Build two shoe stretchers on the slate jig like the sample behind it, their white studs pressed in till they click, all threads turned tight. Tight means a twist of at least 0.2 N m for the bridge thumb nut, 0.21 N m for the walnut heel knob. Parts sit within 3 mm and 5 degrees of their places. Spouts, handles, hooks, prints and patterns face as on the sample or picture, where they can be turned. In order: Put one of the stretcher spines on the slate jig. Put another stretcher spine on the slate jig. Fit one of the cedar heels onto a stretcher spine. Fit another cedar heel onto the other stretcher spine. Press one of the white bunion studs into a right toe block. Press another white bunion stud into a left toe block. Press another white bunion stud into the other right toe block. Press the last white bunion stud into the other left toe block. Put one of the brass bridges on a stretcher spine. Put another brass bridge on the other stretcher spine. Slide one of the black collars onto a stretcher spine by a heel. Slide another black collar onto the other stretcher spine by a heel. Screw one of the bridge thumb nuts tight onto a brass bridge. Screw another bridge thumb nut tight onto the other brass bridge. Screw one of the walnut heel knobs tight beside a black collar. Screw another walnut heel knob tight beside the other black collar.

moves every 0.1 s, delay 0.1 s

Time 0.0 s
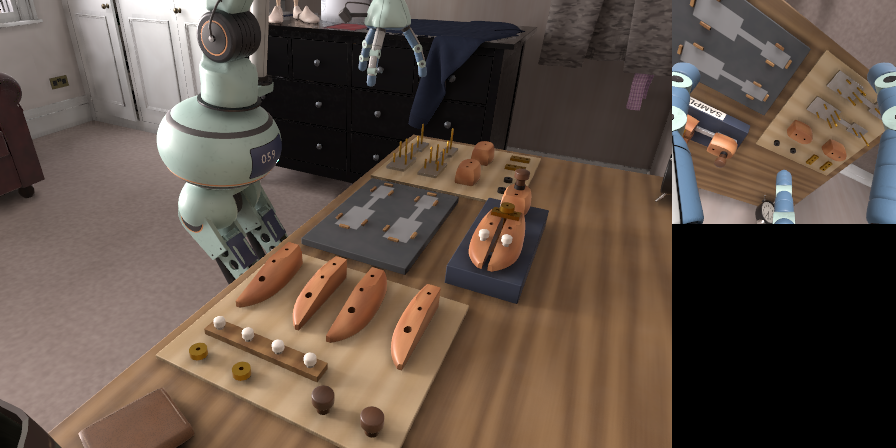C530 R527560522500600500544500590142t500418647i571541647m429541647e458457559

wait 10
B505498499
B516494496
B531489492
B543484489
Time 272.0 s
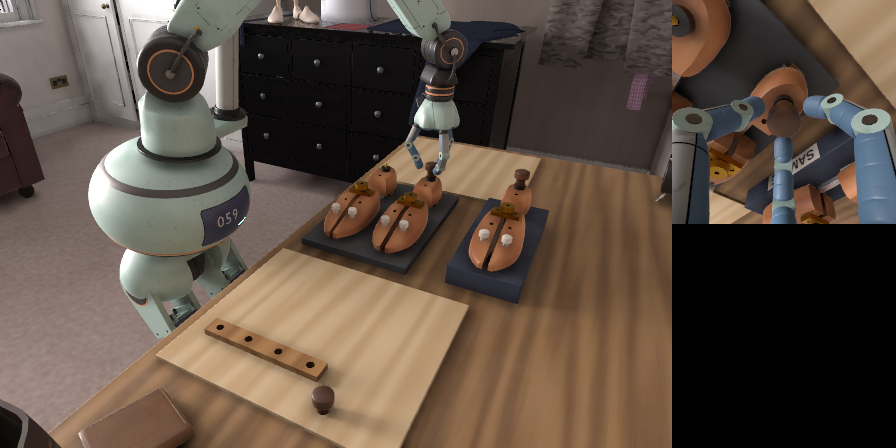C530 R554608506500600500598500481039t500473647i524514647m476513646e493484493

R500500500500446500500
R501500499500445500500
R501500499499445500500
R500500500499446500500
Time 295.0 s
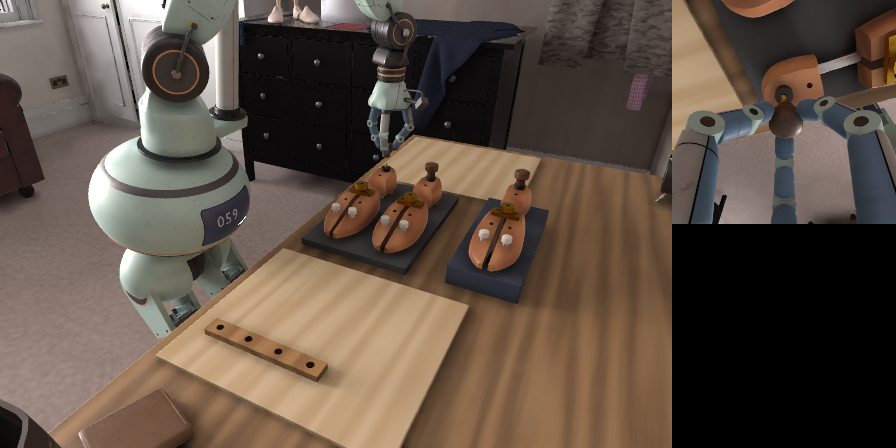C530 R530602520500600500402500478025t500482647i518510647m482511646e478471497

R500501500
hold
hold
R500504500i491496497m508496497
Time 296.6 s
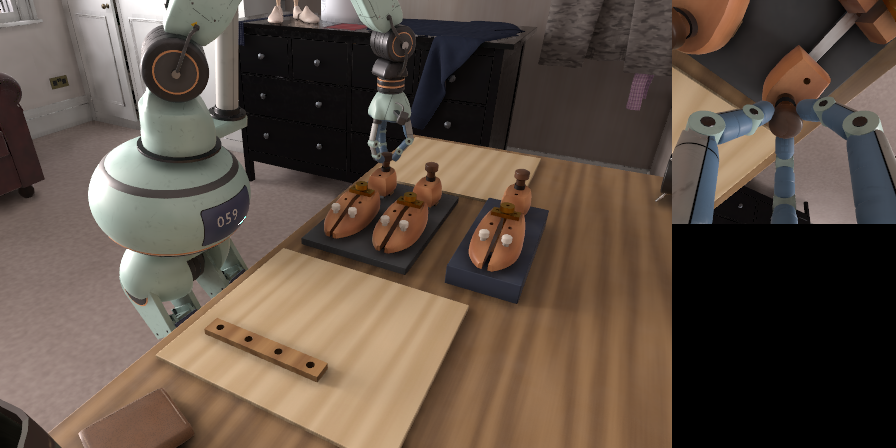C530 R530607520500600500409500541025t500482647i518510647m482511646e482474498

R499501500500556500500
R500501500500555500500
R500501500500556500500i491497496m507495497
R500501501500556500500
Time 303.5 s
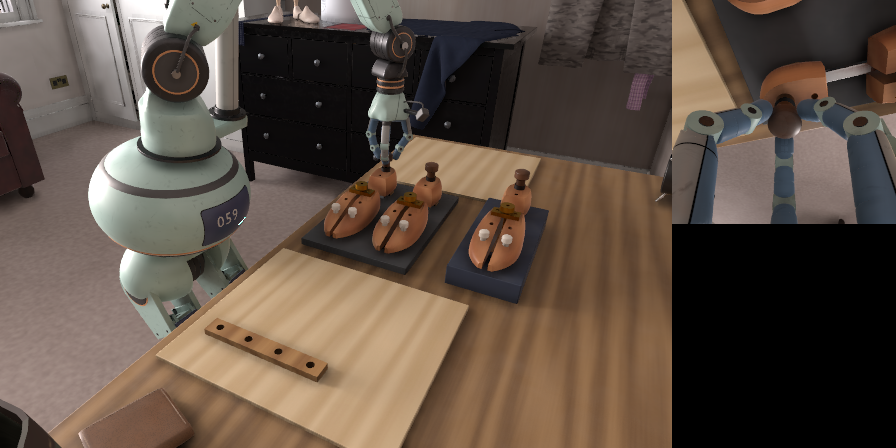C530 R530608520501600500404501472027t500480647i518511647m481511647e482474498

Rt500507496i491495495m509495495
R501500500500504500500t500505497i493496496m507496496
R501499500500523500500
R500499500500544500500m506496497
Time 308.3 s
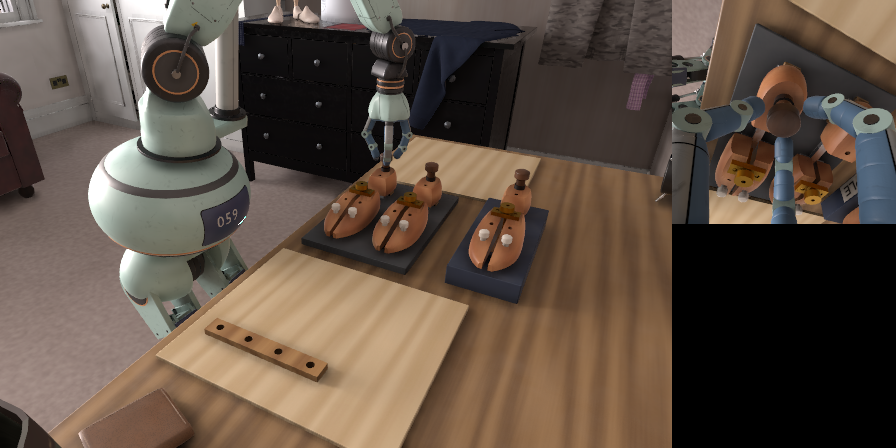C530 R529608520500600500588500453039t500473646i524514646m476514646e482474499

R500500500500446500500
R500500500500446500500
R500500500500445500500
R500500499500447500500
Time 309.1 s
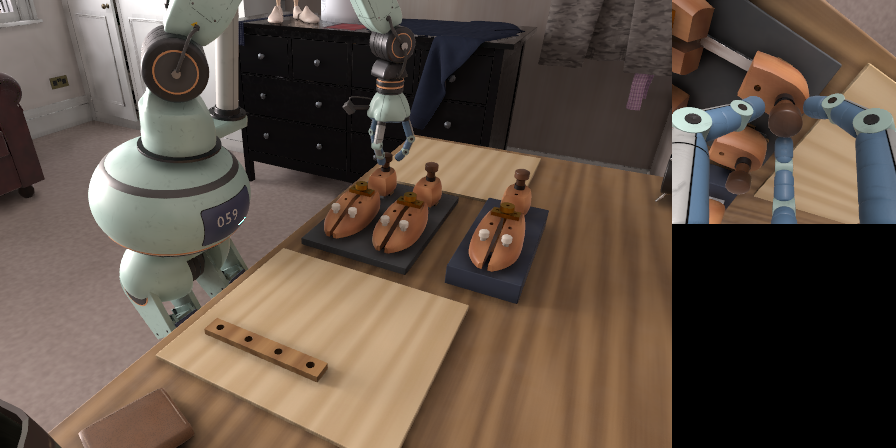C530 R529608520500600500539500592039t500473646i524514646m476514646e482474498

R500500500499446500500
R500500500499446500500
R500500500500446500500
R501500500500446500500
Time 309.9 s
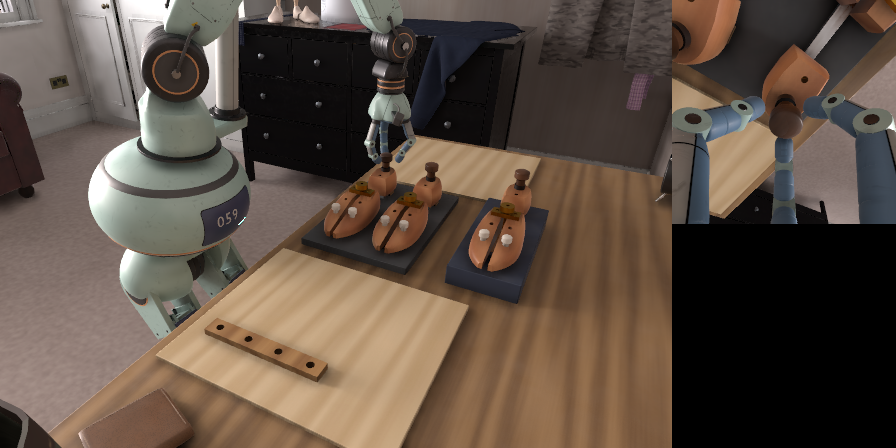C530 R530608520500600500405500531039t500473646i524514646m476514646e482475499

R500500500500450500500
R500500500500469500500
hold
hold
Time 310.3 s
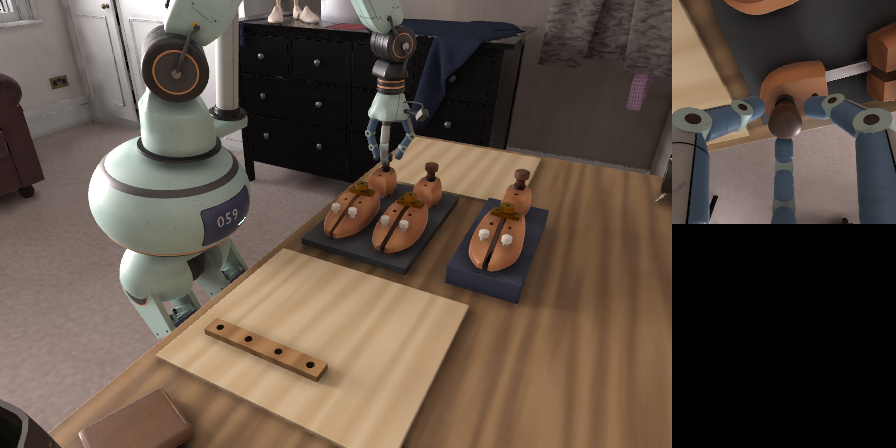C530 R530608520500600500404500473039t500473646i524514646m476514646e482475499

R500500500500500500500
hold
Rt500505500i496497500m505497500
Rt500511500i491494500m510494500
Rt500511500i491494500m510494500
Rt500501499i498499499m503499498
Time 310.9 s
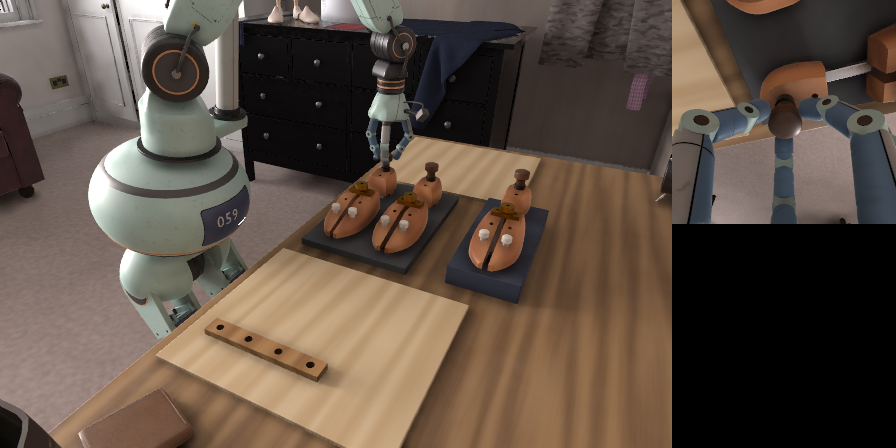C530 R530608520500600500404500473027t500480647i519511647m481511647e482475499

Rt500502498i495498497m506497496
Rt500505496i491495494m510494494
R500499500500504500500t500506497
R500499500500523500500i491496496
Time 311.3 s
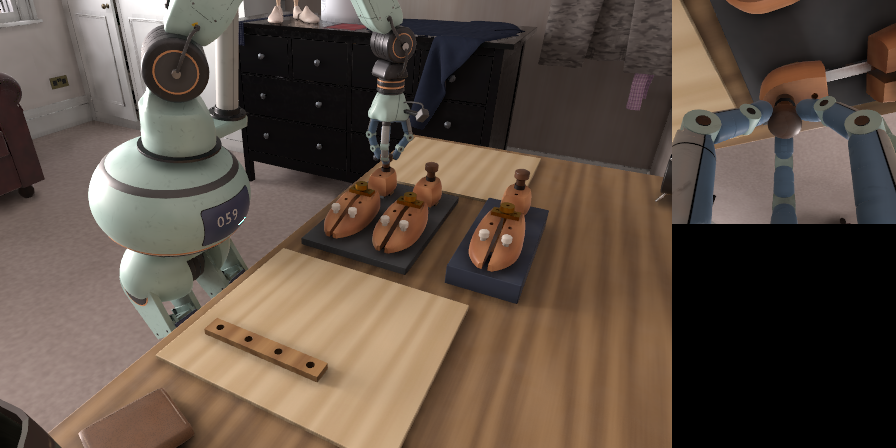C530 R530608520500600500404500474025t500480645i518510646m482510646e482475499

R501499500500544500500t500504498i493498497m508496496
R501499499500552500500t500502499i494499498m506496497
R500499499500554499500t500503499i493498497
R500499500500555499500t500504498i492497496m508494496
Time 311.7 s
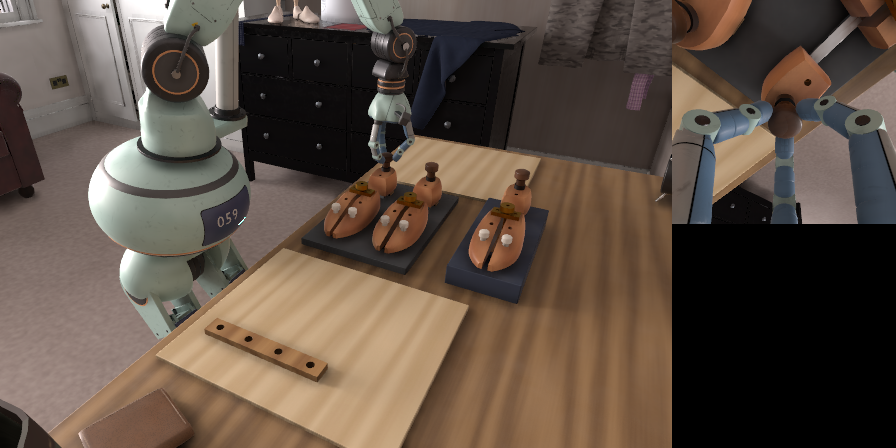C530 R530608520500600500407500537026t500480645i519510646m482511646e482475499

R499500500500554500500t500505498i491497496m509494496
R500500500500555500500
R500499500500555500500
R499499499500555500500i490497496m508494496
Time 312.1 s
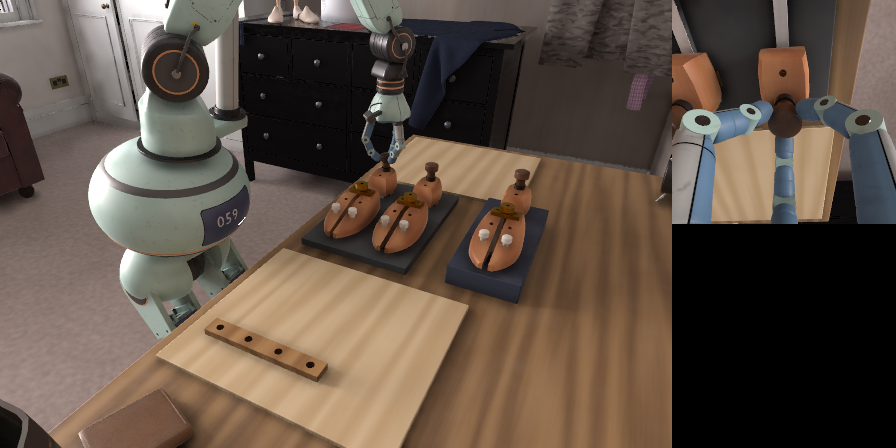C530 R530608520501600499465501594025t500480645i519510645m482511646e482474499

R499499499500555500500
R500500500501555500500
R500500500501554500500
R500499500500555500500
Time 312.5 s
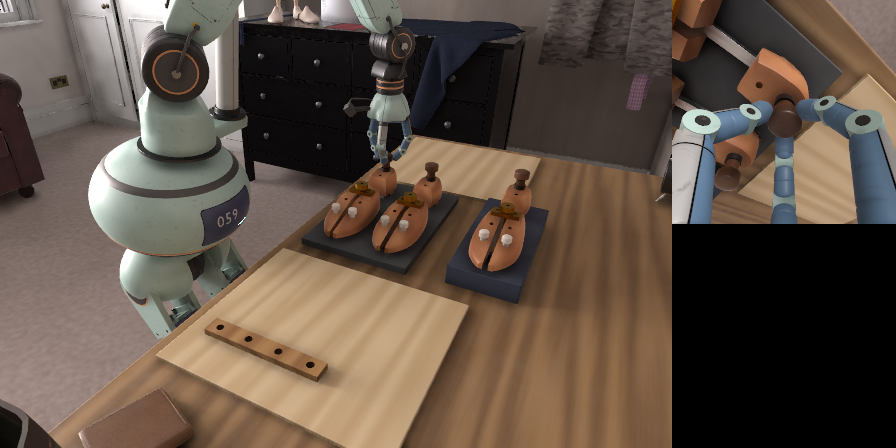C530 R529608520500600500546500589025t500480645i519510645m482510646e482474499

R499499500500555500500
R499500500500554500500m508494496
R500500500500555500500
R500499501500555500500
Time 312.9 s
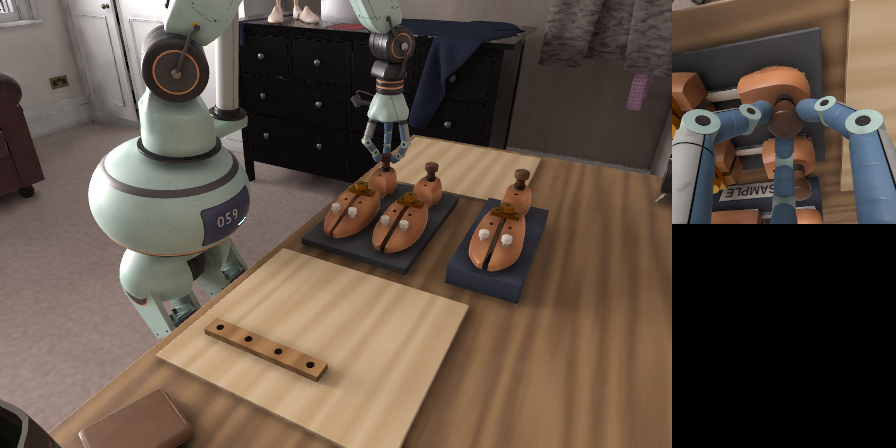C530 R529608520500600499597500526025t500480645i518510645m482510646e482474499

R500499501500555500500
R500500500500554500500
R500500500500554500500
R500499500500555500500
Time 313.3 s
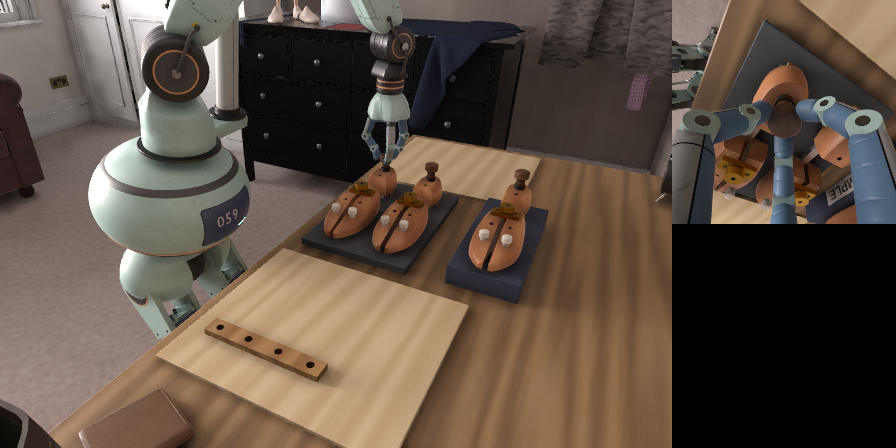C530 R529608520500600499584500446025t500480645i518510645m482510646e482475499

R501499500500555499500
R501500500500554499500
R500499501500555500500
R501499500500555500500
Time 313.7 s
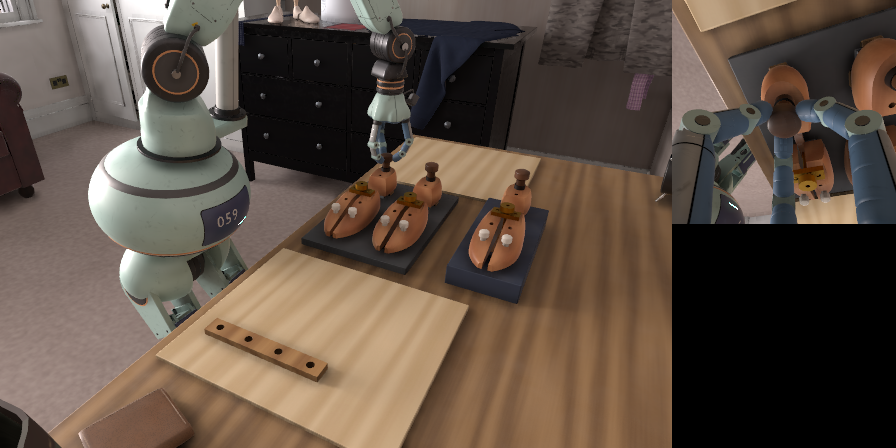C530 R529608520500600500517500401025t500480645i518510645m482510646e482475499

R501500500500555500500
R500500500500554499500
R501499500500550499500
R501499500500531500500
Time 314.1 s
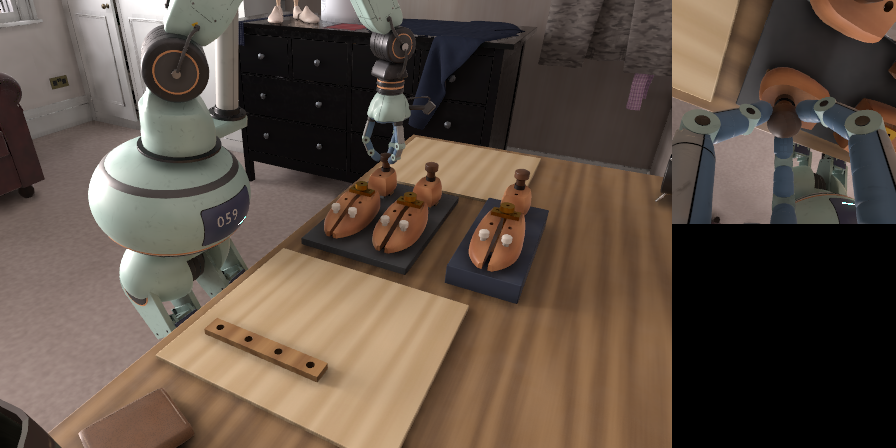C530 R530608520500600500438500422025t500480645i518510645m482510646e482475499

hold
R500500500500502500500i492496497
hold
hold
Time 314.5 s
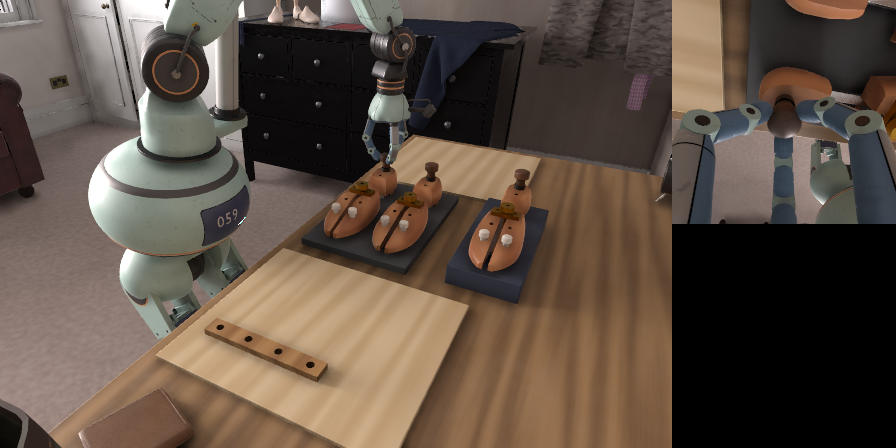C530 R530608520500600500424500434025t500480645i518510645m482510646e482475499

R500499500500497500500t500504498i494497497m507496497
R500499500500492500500t500501499i498499499m502498499
R500500501500475500500t500499500i501501500m499501500
R500500501500456500500t500497500i503501500m498502500
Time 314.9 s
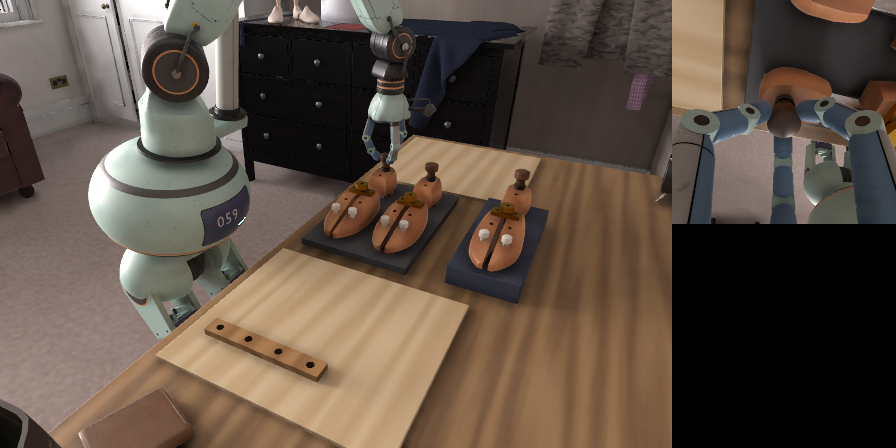C530 R530608520500600500432500427026t500480645i518511646m481510646e482475499

R500500500500447500500t500496500i504501500m497503500
R500500500500445500500i503501500
R499500500500445500500t500497500m498502500
R499500500500445500500t500498501i502501501m498501500
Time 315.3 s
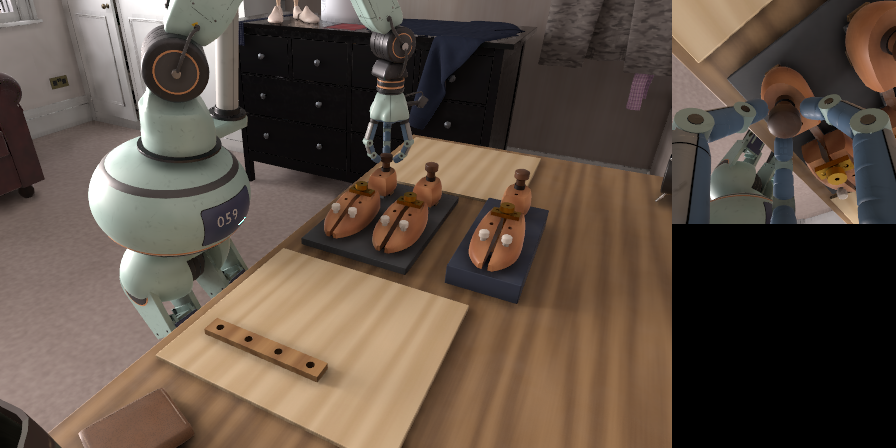C530 R530608520500600500494500400033t500476645i522512646m478512646e482475499

R500500499500446500500t500498501
R500500499500446500500t500498501i501501500
R499500500500446500500i501501500
R499500500500446500500
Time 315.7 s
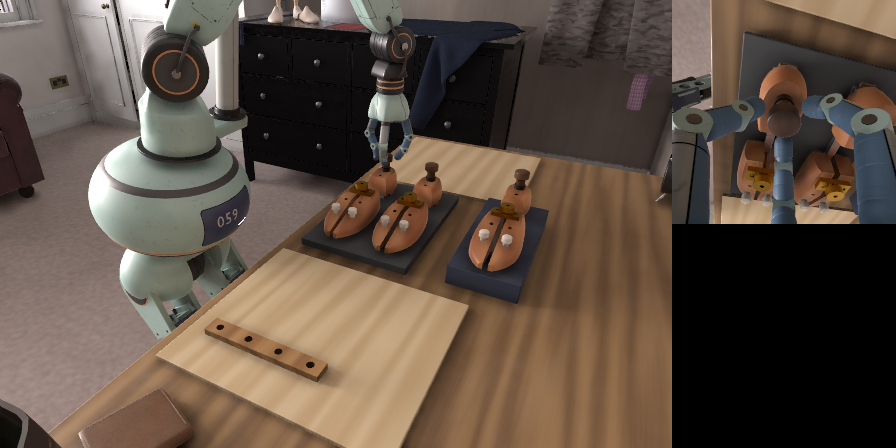C530 R530608520500600500577500436038t500473646i523513646m476513646e482474499

R500500500500445500500
R500500499499445500500m500501500
R500500499499446500500
R500500500500446500500
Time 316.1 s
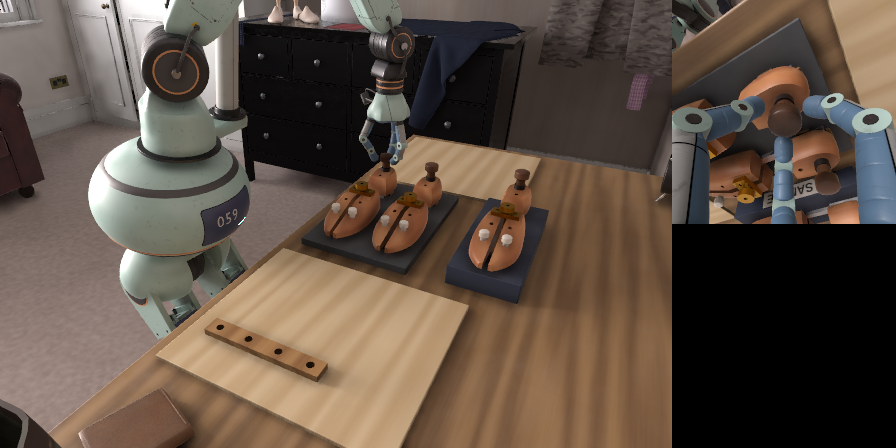C530 R529608520500600500599500514039t500473647i524513646m476514646e482474499

R500500500500446501500
R500500499500445500500
R501500500500446500500
R501500500500446500500
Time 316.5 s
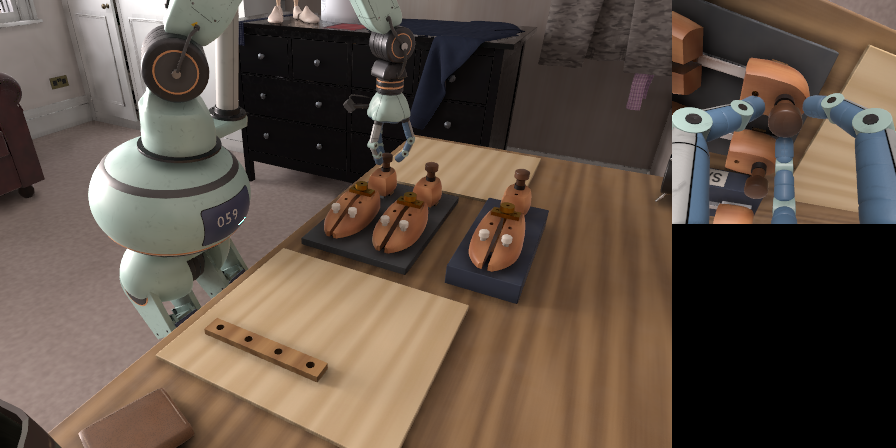C530 R529608520500600500557500582039t500473647i524513646m476514646e482474499

R500500500500446500500
R500500500500446500500
R501500500499446500500
R501500500499445500500
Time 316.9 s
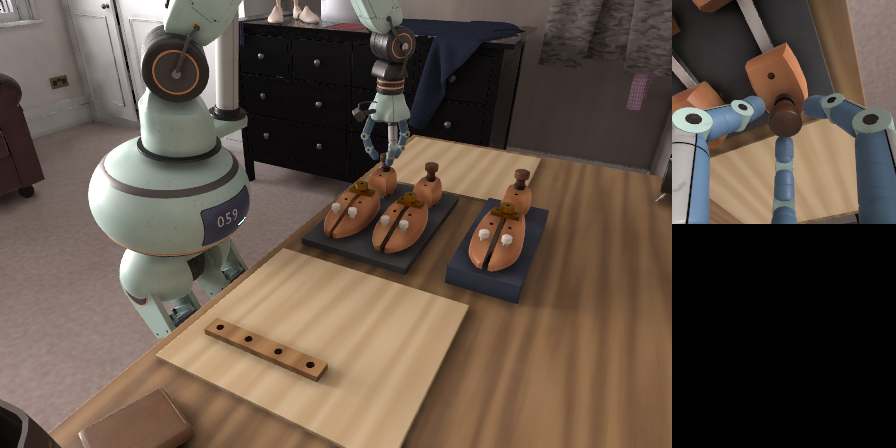C530 R530608520500600500478500597039t500473647i524513646m476514646e482474498

R500500500500446500500
R500500500500446500500
R500500501500446500500
R500500501500445500500
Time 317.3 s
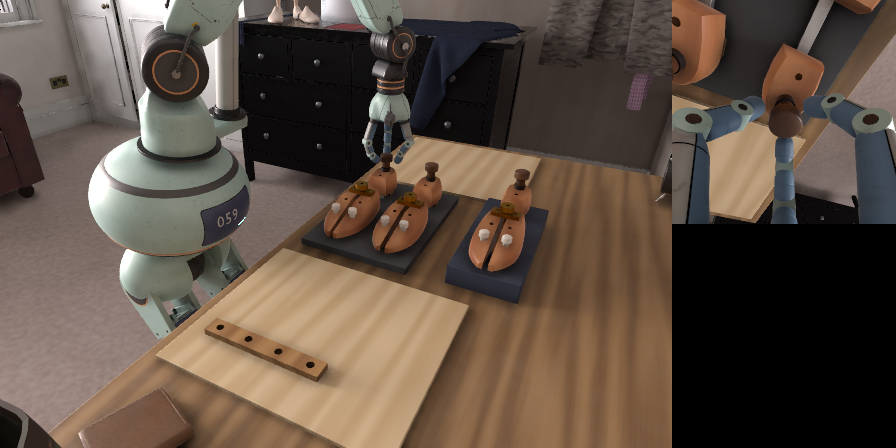C530 R530608520500600500413500549039t500473647i524513646m476514646e482475499

R500500500500446500500
R500500500500449500500
R500500500500468500500
hold
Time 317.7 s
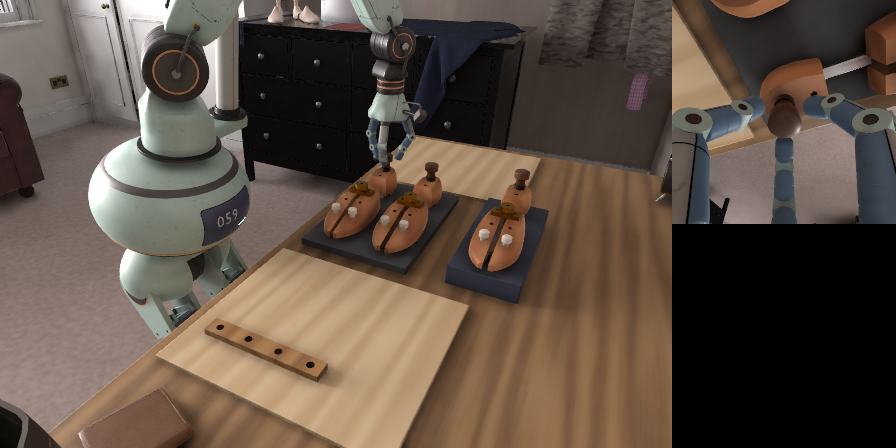C530 R530608520500600500403500476039t500473647i524513646m476514646e482475499

hold
hold
Rt500512500i490494500m510494500
hold
Rt500503500i497499500m502498500
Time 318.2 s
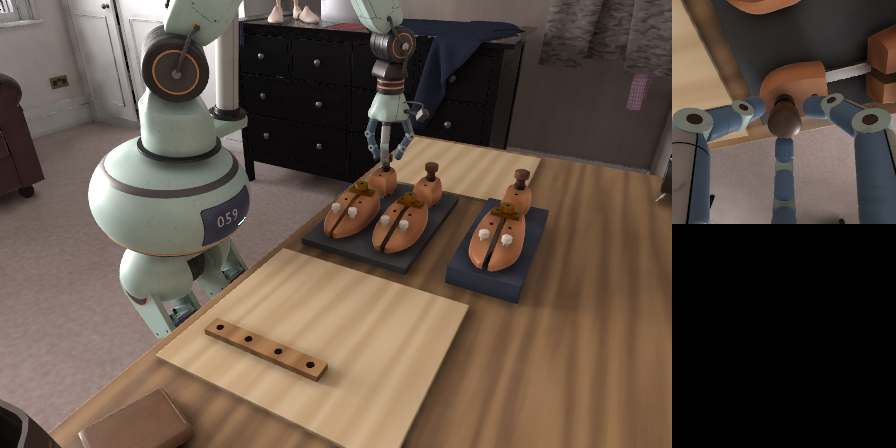C530 R530608520500600500404500472034t500475647i522512647m478513647e482475499

Rt500502498i496498497m505497497
Rt500506496i492495495m509494494
Rt500508496i490494495m511494494
R501500500500512500500m510494495
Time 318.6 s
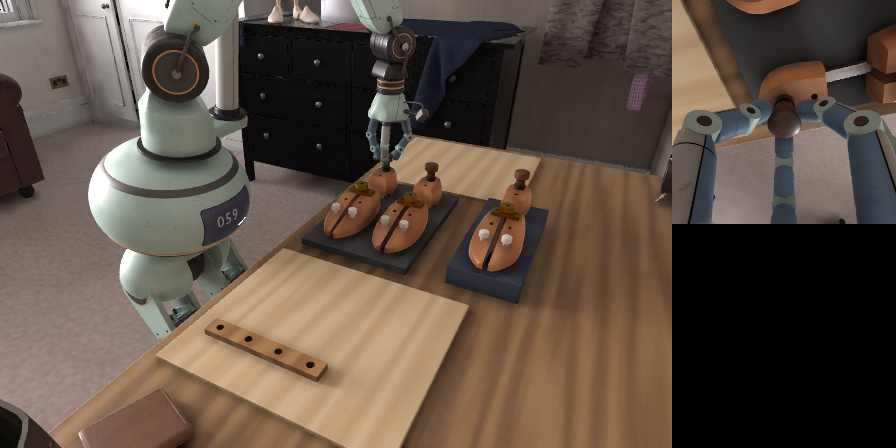C530 R530608520500600500404500473025t500480646i518510646m482511646e482475499

R501500500500534500500i491495496
R500499500500550500500t500504498i494498497m506495497
R500499500500554500500i493497497
R500500500500554500500t500505498i492497497m507494497
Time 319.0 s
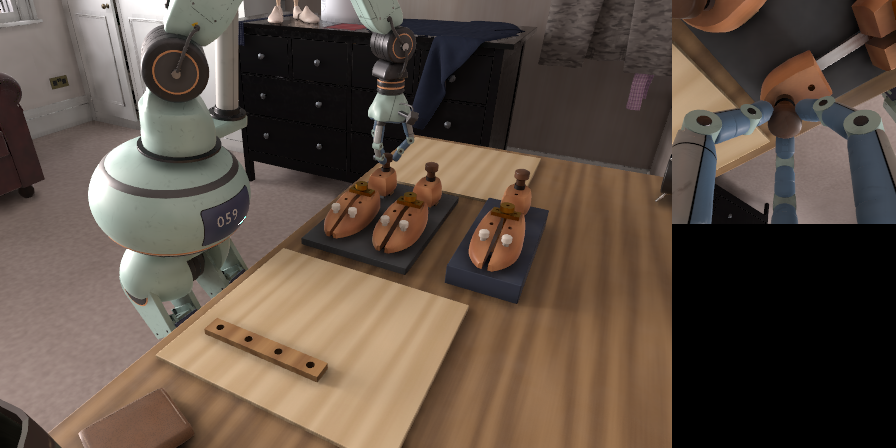C530 R530608520500600500401500517025t500480646i518509646m482511646e482475499

R500500499500555500500t500506498i490496496m508493496
R500500499500554500500t500507497
R500500500500554500500m509492495
R500500500500554500500
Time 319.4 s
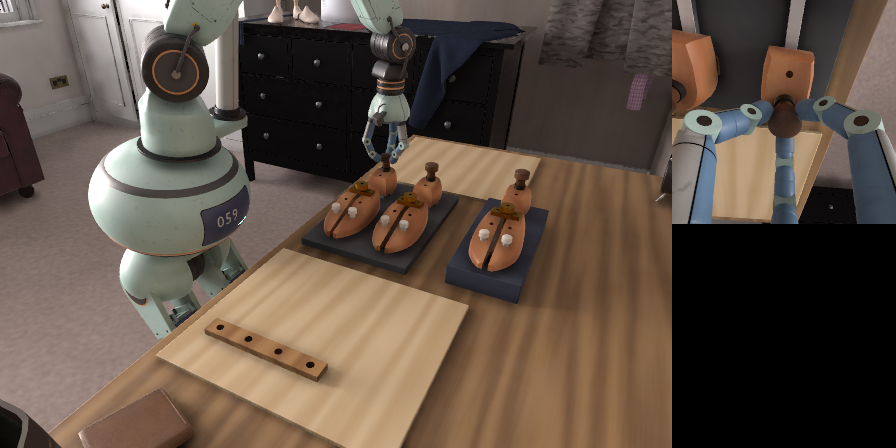C530 R530608520500600500446500584025t500481646i518510646m482511646e482475499

R500500500500555500500
R500499500500554500500
R500499500500555500500
R500500500500554500500
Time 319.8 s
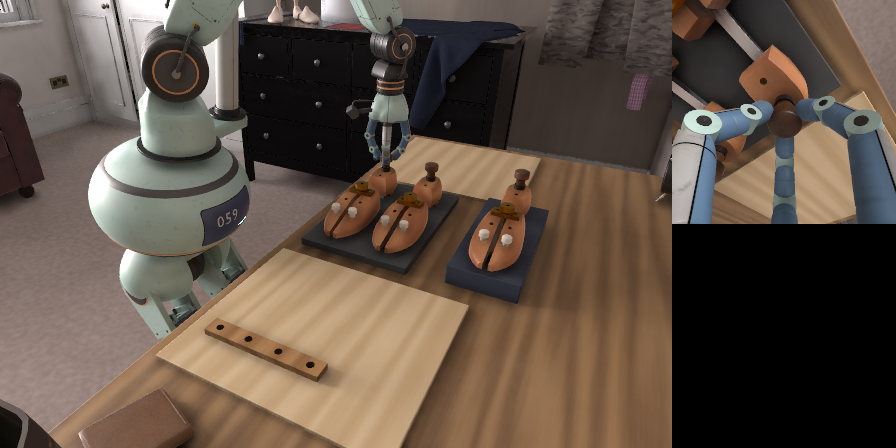C530 R529608520500600500527500596025t500481646i518509646m482511646e482475499

R500500500500554500500
R500500500500555500500
R500500500500554500500i489497496m508492496
R500500500500555500500
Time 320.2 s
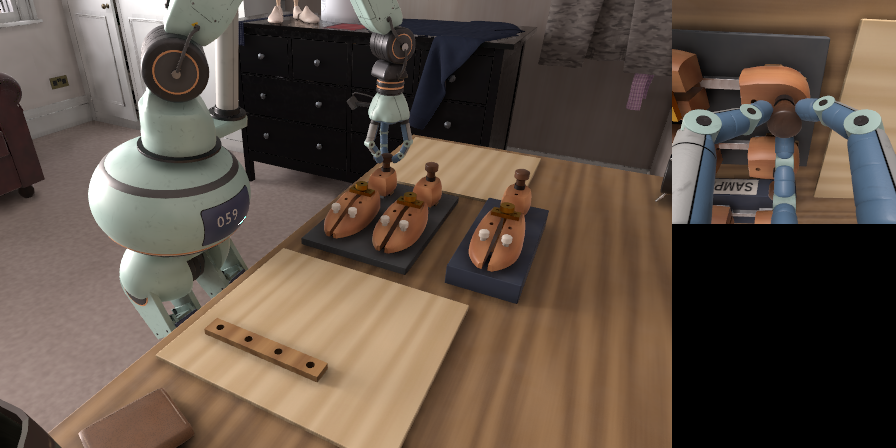C530 R529608520500600500589500546025t500480646i518509646m483511646e482475499

R500500500500555500500
R500500500500555500500
R500500500500554500500
R500500500500554500500
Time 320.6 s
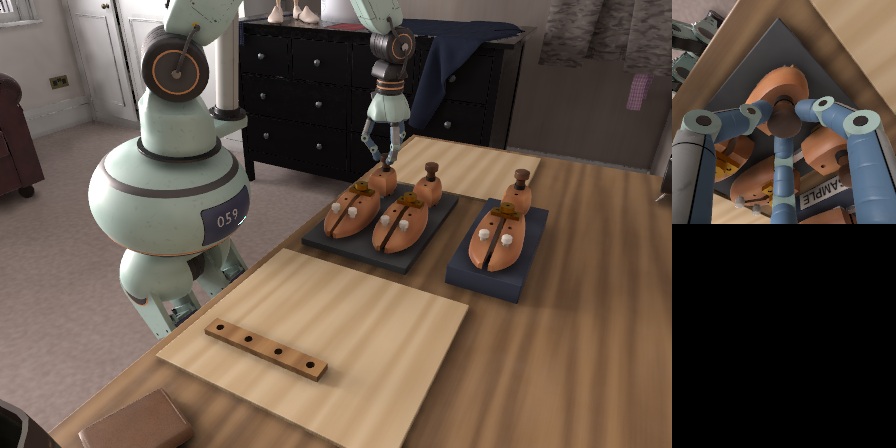C530 R529608520500600500593500464025t500480646i518509646m482510646e482475499

R500500500500555500500
R500500500500555500500
R500500500500554500500
R500500500500554500500
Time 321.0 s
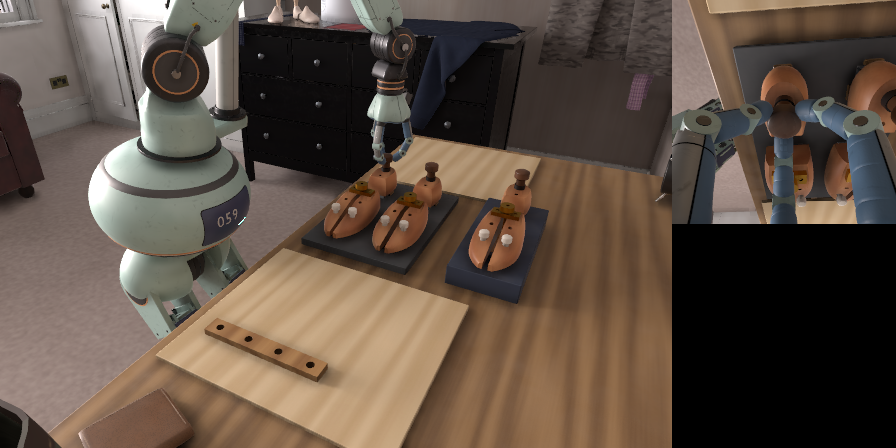C530 R530608520500600500536500407025t500480646i518510646m482510646e482475499

R500500500500556500500
R500500500500554500500
R500500500500555500500
R500499500500542500500
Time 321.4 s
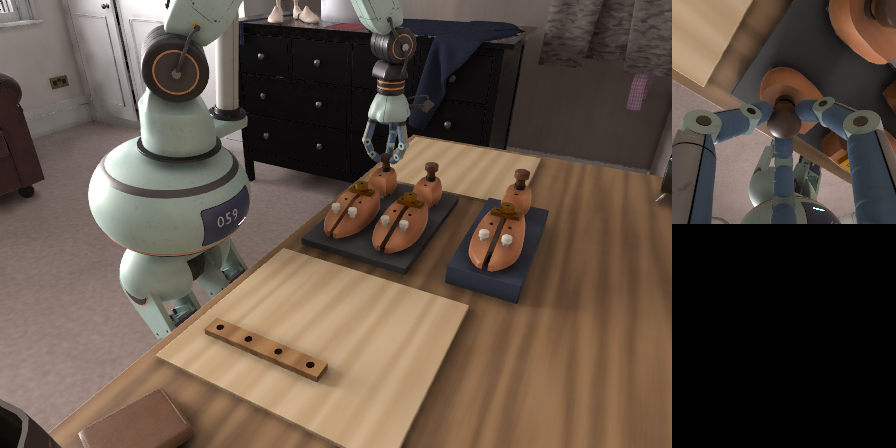C530 R530608520500600500455500410025t500480646i517510646m482510646e482475499

R500499500500520500500
Rt500505498i492498497m508494496
Rt500504499i494498498m506495497
hold
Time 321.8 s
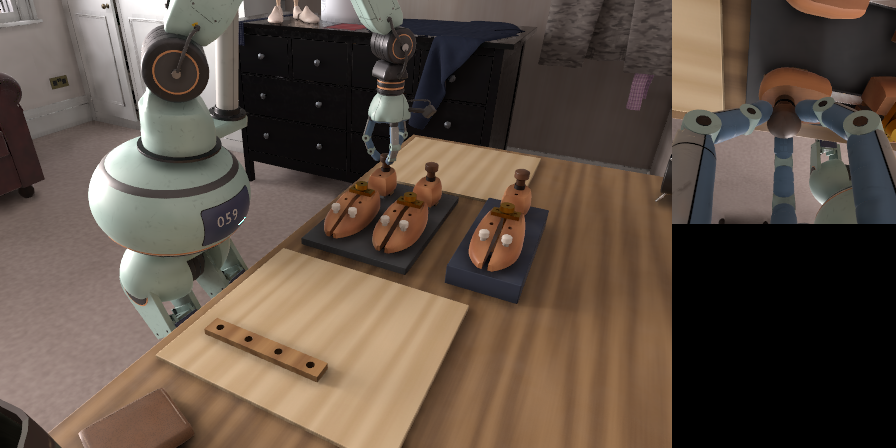C530 R530608520500600500425500434025t500480646i518510646m482510646e482475499

hold
R501500500500498500500t500503499i495499498m505496498
R500500500500493500500t500501499i498499499m502499499
R500500500500474500500t500499500i501500500m499500500
R500500501500455500500t500497500i503501500m498502500
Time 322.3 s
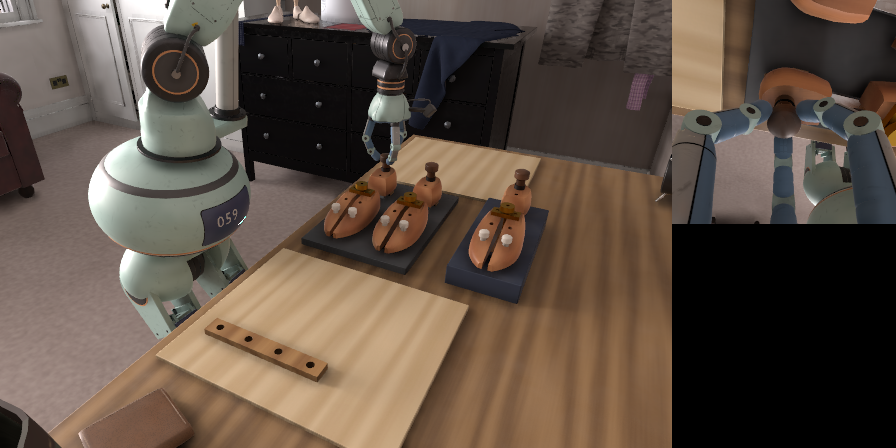C530 R530608520500600500432500426026t500479646i518511646m480510647e482475499

R500500501500448500500t500495500i505502500m496503500
R500500500500446500500t500494500i505503500m496503500
R500500500500445500500t500496500m498502500
R499500500500445500500m499501500
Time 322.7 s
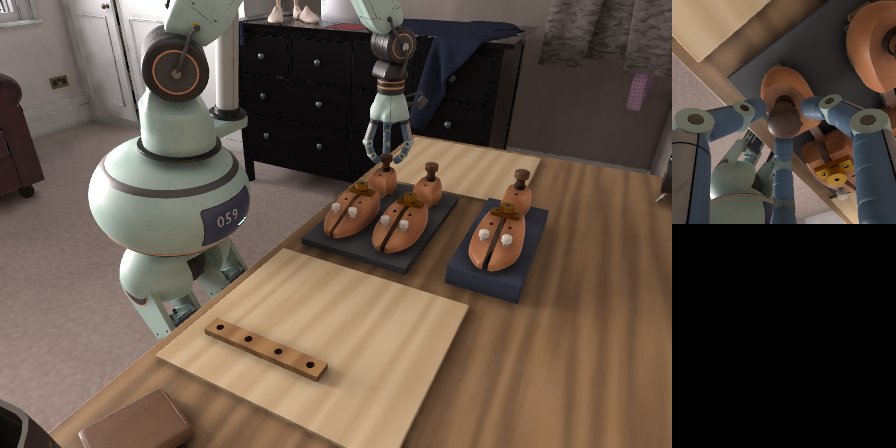C530 R530608520500600500505500400037t500474646i523513646m477513647e482475499

R499500500500446500500
R500500499500446500500
R500500499500446500500
R500500500500446500500
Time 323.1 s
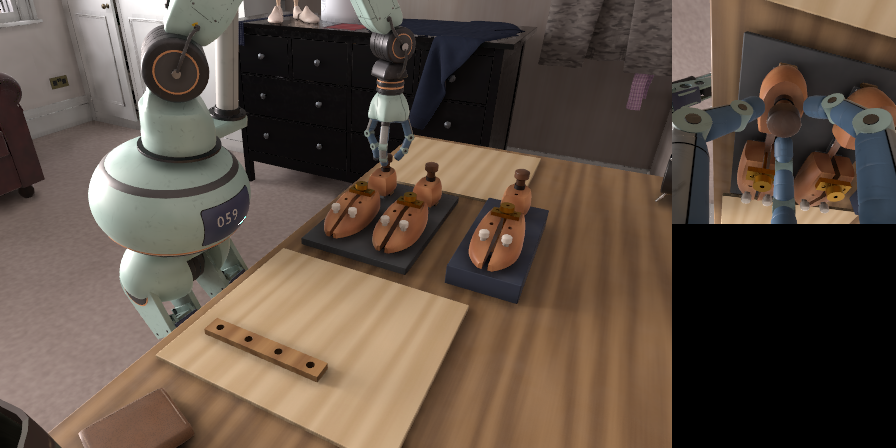C530 R530608520500600500577500436039t500473646i524514646m476514647e482475499

R500500500500446500500
R500500500500446500500
R500500499500446500500
R500500499500446500500
